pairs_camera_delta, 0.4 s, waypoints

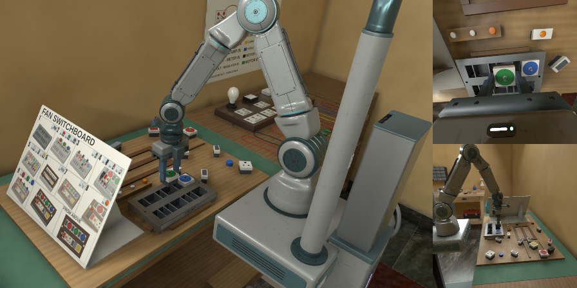R -149 93 1142, -11 87 48, 67 -29 68, 44. Base. Camera 1578, 10 -87 -48

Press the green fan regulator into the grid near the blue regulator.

position x=+2 y=+8 z=-1 rotation rx=+0.1 ry=-0.2 rz=-0.5 grip=-10 | base forward=+0 left=+0 turn_left=+0.0
